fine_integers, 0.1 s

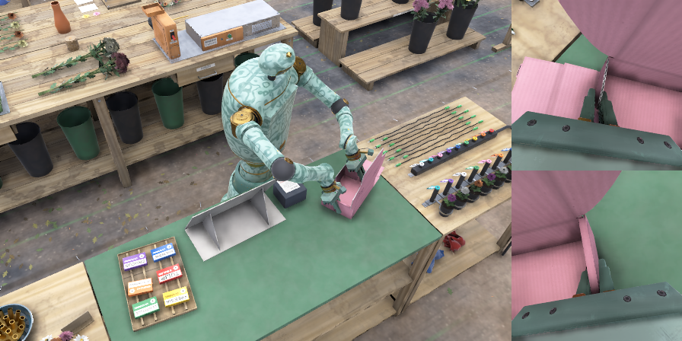R 553 -192 25, 51 -5 -86, -8 -100 1, 9. L 579 36 39, 52 -4 -85, -7 -100 0, 9. Base. Camera 856 -1459 1632, -35 59 -73, 87 50 -1
55336,-19243,2485,29952,-1180,8263,902,57899,3648,3896,30015,-1078,8498,875,0,0,0

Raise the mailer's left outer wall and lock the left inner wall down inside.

55382,-19250,2420,30109,-1266,8372,0,55418,4392,7966,30164,-1204,7810,2075,-20,13,3
